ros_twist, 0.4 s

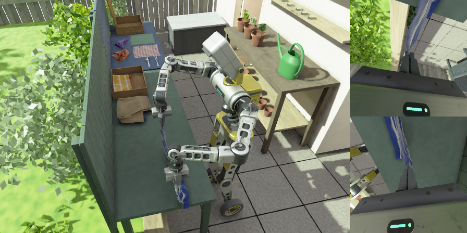R 471 -21 1062, 3 4 -100, 99 -10 3, 1. L 519 430 1042, 6 37 -93, -100 10 -3, 2. Base. Camera 710 1070 2112, -21 -72 -66, -95 31 -3

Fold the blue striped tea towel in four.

right_twist: {linear: {x: 0.067, y: -0.007, z: -0.055}, angular: {x: -0.01, y: -0.09, z: -0.01}}
right_gripper: {position: 0.000}
left_twist: {linear: {x: 0.067, y: -0.006, z: -0.057}, angular: {x: -0.02, y: -0.09, z: 0.00}}
left_gripper: {position: 0.000}
cmd_vel: {linear: {x: 0.000, y: 0.000}, angular: {z: 0.000}}
